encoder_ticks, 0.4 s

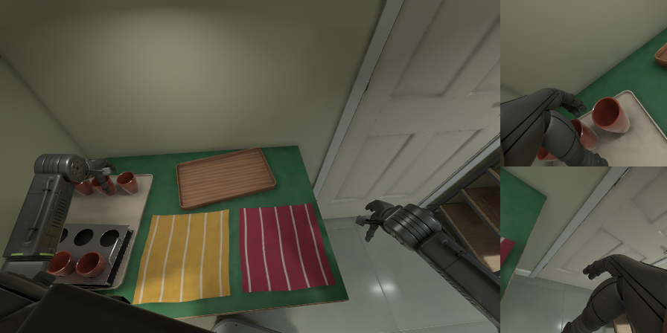R joints 22 51 -44 116 20 -72 60, 480 -239 107, 0 0 -100, 99 -14 0, 81, tips 13 -11 103, 20 89 104, 5 90 105, -9 33 56, -18 33 50. L joints -8 39 28 95 32 -68 11, 422 562 118, -1 0 -100, -87 -49 0, 69, tips 12 2 105, 20 -80 106, 5 -80 105, -8 -34 55, -18 -33 50. Torso joints 817. Base. Head 14 50. Camera 127 20 683, 62 16 -76, 25 -97 0
2295,2630,1544,3367,2271,1229,2730,81,13,-11,103,20,89,104,5,90,105,-9,33,56,-18,33,50,1957,2493,2371,3130,2415,1276,2177,69,12,2,105,20,-80,106,5,-80,105,-8,-34,55,-18,-33,50,817,0,0,2048,2211,2614

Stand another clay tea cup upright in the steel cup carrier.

2294,2631,1545,3368,2271,1229,2731,81,13,-10,103,20,89,104,5,90,105,-9,33,56,-17,33,50,2052,2497,2292,3074,2379,1279,2198,69,13,2,105,20,-80,106,5,-80,105,-8,-34,55,-18,-33,50,817,0,0,2048,2211,2614
